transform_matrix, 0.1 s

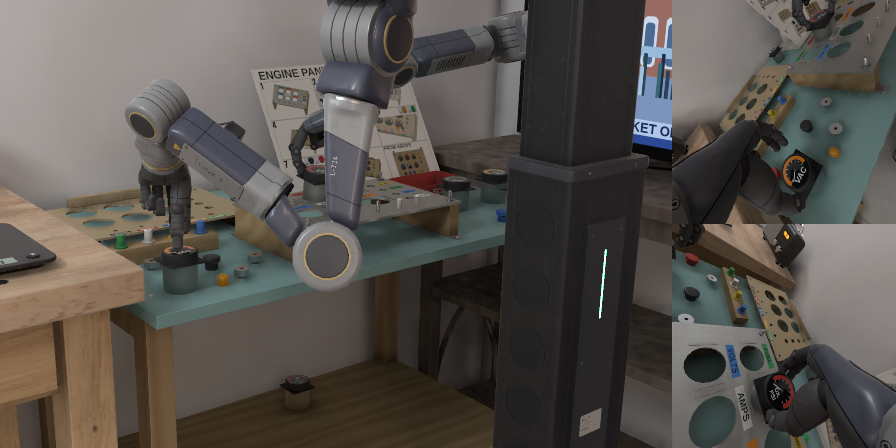R 444 25 123, 14 -2 -99, 73 67 9, 50, tips 16 15 124, 24 80 125, 6 79 125, -10 43 56, -22 42 50. L 320 381 90, 0 0 -100, -87 50 0, 70, tips 15 -4 124, 24 -89 125, 6 -89 125, -10 -40 67, -21 -39 60. Base. Camera -924 1022 500, 77 -58 -27, -60 -80 1
right matrix: -0.665 0.734 0.138 0.444 0.739 0.674 -0.019 0.025 -0.107 0.089 -0.990 0.123; gripper: 0.050; thumb: 0.016 0.015 0.124; index: 0.024 0.080 0.125; middle: 0.006 0.079 0.125; ring: -0.010 0.043 0.056; little: -0.022 0.042 0.050
left matrix: -0.500 -0.866 0.002 0.320 -0.866 0.500 -0.004 0.381 0.002 -0.004 -1.000 0.090; gripper: 0.070; thumb: 0.015 -0.004 0.124; index: 0.024 -0.089 0.125; middle: 0.006 -0.089 0.125; ring: -0.010 -0.040 0.067; little: -0.021 -0.039 0.060
base: 0.000 0.000 0.000

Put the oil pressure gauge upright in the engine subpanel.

right matrix: -0.670 0.737 0.088 0.447 0.739 0.673 -0.013 0.025 -0.069 0.056 -0.996 0.119; gripper: 0.035; thumb: 0.015 0.030 0.122; index: 0.023 0.072 0.125; middle: 0.006 0.072 0.124; ring: -0.010 0.042 0.056; little: -0.021 0.041 0.051
left matrix: -0.500 -0.866 0.002 0.320 -0.866 0.500 -0.003 0.381 0.002 -0.004 -1.000 0.090; ring: -0.010 -0.041 0.066
